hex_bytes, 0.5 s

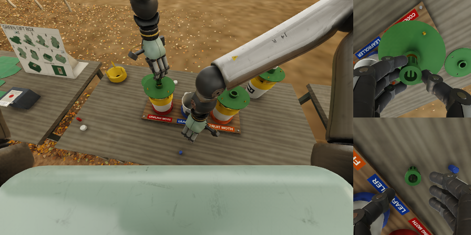R 84 519 221, 0 100 0, -64 0 -76, 52, tips 0 -35 145, 23 34 146, 0 34 147, -23 33 147. L -87 354 431, 1 100 -2, -67 2 74, 28, tips 0 21 145, 23 -16 146, 0 -24 147, -23 -15 145. Base. Head 0 60. Camera 627, 0 87 50, 100 0 0

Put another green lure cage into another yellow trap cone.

81D7FA97D7EB7EF8009B58008187FF8007F18028007E88058007E98037F980288E800800800E4C800800800800800800800800800800800800800800800800800
